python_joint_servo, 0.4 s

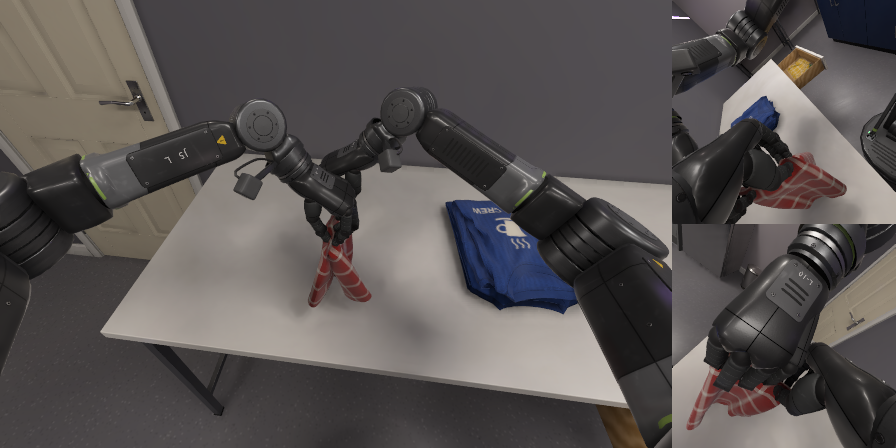R joints 74 24 -62 78 87 -74 -28, 533 -34 1082, 0 0 -100, 24 97 0, 3, tips 18 40 123, 21 58 125, 3 59 125, -13 54 122, -28 56 109. L joints 86 24 -82 86 -69 68 135, 445 -14 1084, 0 0 -100, 21 98 0, 1, tips 15 -40 123, 20 -56 125, 4 -57 125, -12 -53 122, -27 -54 109. Torso joints 391. Base. Head -3 45. Camera 76 -4 1486, 71 -4 -71, -5 -100 0
right.servo_j([1.289, 0.418, -1.078, 1.365, 1.524, -1.294, -0.492])
right.gripper.move(0.003)
right.move_thumb(0.018, 0.040, 0.123)
right.move_index(0.021, 0.058, 0.125)
right.move_middle(0.003, 0.059, 0.125)
right.move_ring(-0.013, 0.054, 0.122)
right.move_little(-0.028, 0.056, 0.109)
left.servo_j([1.500, 0.424, -1.440, 1.503, -1.206, 1.181, 2.359])
left.gripper.move(0.001)
left.move_thumb(0.015, -0.040, 0.123)
left.move_index(0.020, -0.056, 0.125)
left.move_middle(0.004, -0.057, 0.125)
left.move_ring(-0.012, -0.053, 0.122)
left.move_little(-0.027, -0.054, 0.109)
torso.move(0.391)
base.move(0.000, 0.000, 0.000)
head.move(-0.051, 0.780)

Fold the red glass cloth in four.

right.servo_j([1.339, 0.421, -1.087, 1.362, 1.558, -1.313, -0.475])
right.gripper.move(0.000)
right.move_thumb(0.017, 0.050, 0.119)
right.move_index(0.021, 0.049, 0.122)
right.move_middle(0.004, 0.055, 0.123)
left.servo_j([1.547, 0.421, -1.416, 1.499, -1.176, 1.221, 2.383])
left.gripper.move(0.000)
left.move_thumb(0.016, -0.054, 0.118)
left.move_index(0.020, -0.048, 0.122)
left.move_middle(0.004, -0.052, 0.123)
left.move_ring(-0.012, -0.052, 0.122)
